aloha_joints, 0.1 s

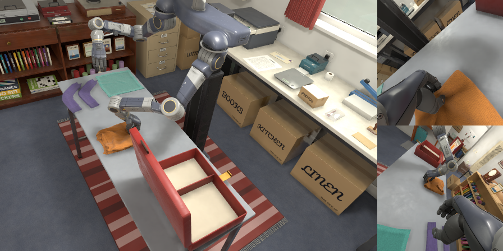R joints 80 54 -69 93 88 -94 -65, 409 -319 228, 0 0 -100, 31 95 0, 34, tips 15 23 124, 21 71 125, 4 72 125, -12 72 122, -27 74 110. L joints 9 51 -84 54 74 -91 -134, 412 51 19, 17 0 -99, 99 0 17, 3, tips 16 -41 121, 21 -58 124, 4 -60 124, -12 -58 121, -28 -60 109. Torso joints 646. Base. Camera 880 1024 1120, -49 -54 -68, -81 57 13
[0.153, 0.893, -1.458, 0.944, 1.293, -1.592, -2.344, 0.03, 0.016, -0.041, 0.121, 0.021, -0.058, 0.124, 0.004, -0.060, 0.124, -0.012, -0.058, 0.121, -0.028, -0.060, 0.109, 1.391, 0.948, -1.212, 1.622, 1.539, -1.639, -1.129, 0.35, 0.015, 0.023, 0.124, 0.021, 0.071, 0.125, 0.004, 0.072, 0.125, -0.012, 0.072, 0.122, -0.027, 0.074, 0.110, 0.646, 0.000, 0.000, 0.000]

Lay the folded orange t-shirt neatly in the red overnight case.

[0.147, 0.897, -1.454, 0.931, 1.295, -1.591, -2.352, 0.00, 0.016, -0.047, 0.120, 0.021, -0.054, 0.123, 0.004, -0.059, 0.124, -0.012, -0.057, 0.122, -0.028, -0.059, 0.109, 1.390, 0.948, -1.212, 1.622, 1.539, -1.639, -1.128, 0.35, 0.015, 0.023, 0.124, 0.021, 0.070, 0.125, 0.004, 0.071, 0.125, -0.012, 0.072, 0.122, -0.027, 0.073, 0.110, 0.646, 0.000, 0.000, 0.000]
